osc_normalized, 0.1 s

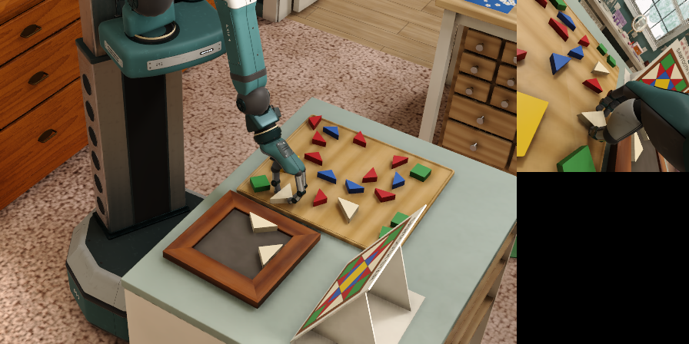R 567 95 27, 7 -12 -99, 94 34 2, 29, tips 15 25 124, 24 69 125, 6 69 125. Base. Camera 1789 -756 1352, -64 41 -65, 51 86 4

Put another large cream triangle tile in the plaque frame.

[0.004, -0.019, 0.074, 0.000, 0.000, 0.000, 0.70, 0.000, 0.000, 0.000, 0.000, 0.000, 0.000, 0.000, 0.000, 0.000, 0.000, 0.000, 0.000]
